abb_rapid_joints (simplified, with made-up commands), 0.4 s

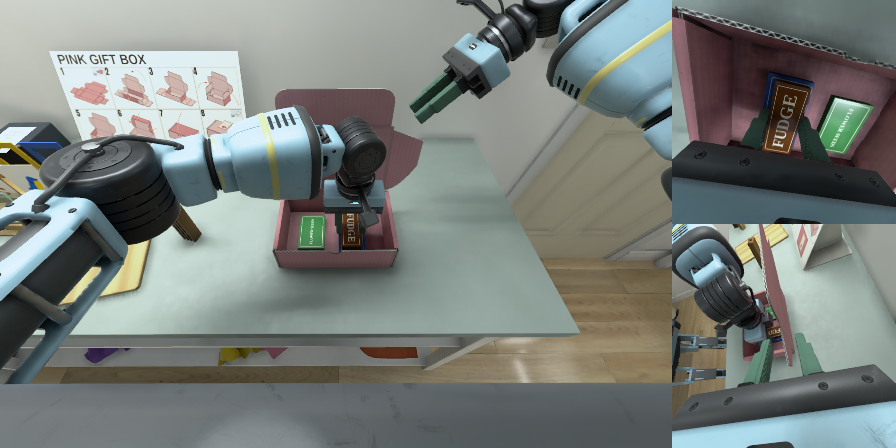R joints 116 31 -69 59 121 -89 -56, 625 -150 1049, -10 70 -70, 99 2 -12, 32. L joints 111 4 -94 74 85 -84 71, 525 -33 834, -1 1 -100, 0 100 1, 41. Torso joints 390. Base. Head 0 53. Camera 194 0 1285, 60 0 -80, 0 -100 0
T_ROB_R: MoveAbsJ [115.8,31.3,-69.5,59.4,120.6,-88.6,-56.4], v10, fine, tool0;
T_ROB_R: g_MoveTo 32.5;
T_ROB_L: MoveAbsJ [110.9,3.7,-93.9,73.8,84.7,-84.3,70.7], v10, fine, tool0;
T_ROB_L: g_MoveTo 41.1;
Set_torso [390.4];
Set_base [0.0,0.0,0.0];
Set_head [-0.1,53.0];

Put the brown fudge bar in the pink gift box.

T_ROB_R: MoveAbsJ [115.7,31.3,-69.5,59.5,120.6,-88.6,-56.4], v10, fine, tool0;
T_ROB_L: MoveAbsJ [110.8,3.8,-94.1,73.9,84.5,-84.1,70.7], v10, fine, tool0;
T_ROB_L: g_MoveTo 55.5;
Set_base [-0.2,-0.1,0.0];
